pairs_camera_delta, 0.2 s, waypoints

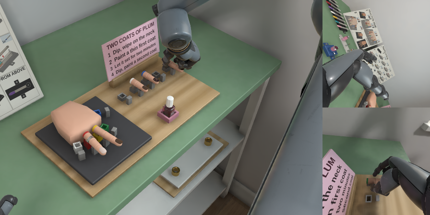R 33 -132 1087, -42 41 81, 85 -14 51, 13, tips 16 26 123, 25 67 125, 6 44 75, -13 40 66. L -247 126 469, 2 -79 61, 98 -11 -17, 96, tips 17 13 122, 29 -106 123, 6 -107 125, -18 -107 121. Base. Camera 702, 8 -72 -69

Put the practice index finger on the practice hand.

R: position x=+0 y=+2 z=+2 rotation rx=+0.3 ry=+0.0 rz=+0.0 grip=+1 thumb thumb_x=+0 thumb_y=+0 thumb_z=+0 index index_x=+0 index_y=+0 index_z=+0 middle middle_x=+0 middle_y=+0 middle_z=+0 ring ring_x=+0 ring_y=+0 ring_z=+0 | L: position x=+0 y=+0 z=+0 | base forward=+0 left=+0 turn_left=+0.0
